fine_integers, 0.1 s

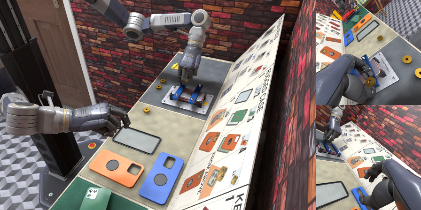R 436 -139 143, 39 35 -85, 63 57 53, 37, tips 15 20 125, 24 73 125, 6 73 125, -10 40 66, -21 39 59. L 496 264 68, 0 0 -100, 0 100 0, 23, tips 13 -27 124, 24 -64 125, 6 -65 124, -10 -43 56, -22 -41 51. Base. Camera 755 -508 635, -34 67 -66, 90 42 -3
43610,-13892,14287,11545,25764,7352,3743,1517,2024,12472,2365,7271,12524,602,7264,12517,-969,4010,6635,-2096,3873,5941,49604,26440,6770,35,31412,59,2281,1334,-2707,12396,2397,-6436,12496,609,-6542,12430,-1008,-4252,5575,-2178,-4144,5084,0,0,0

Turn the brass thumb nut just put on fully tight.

43661,-13912,14261,11556,25767,7358,3715,1532,2030,12473,2364,7275,12522,600,7269,12513,-977,4093,6604,-2068,3875,5941,49617,26426,6703,-7170,30603,51,3183,1434,-2208,12396,2397,-7136,12495,609,-7142,12430,-1008,-4252,5874,-2178,-4145,5384,7,2,-1
